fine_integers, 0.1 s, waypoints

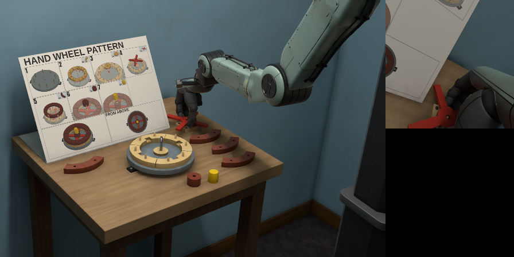R 736 -26 35, 0 0 -100, 99 -17 0, 40, tips 20 27 148, 30 86 150, 9 86 149, -13 51 67. Base. Camera -702 858 854, 75 -48 -45, -51 -86 6
73626,-2579,3534,23979,20252,39,4016,1965,2688,14806,3015,8595,14978,856,8633,14947,-1350,5083,6741,0,0,0

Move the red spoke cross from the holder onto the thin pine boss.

73621,-2592,3823,24988,18957,-97,2601,2152,4747,14314,2993,7612,14787,760,7633,14641,-1347,5087,6732,58,-1,-5
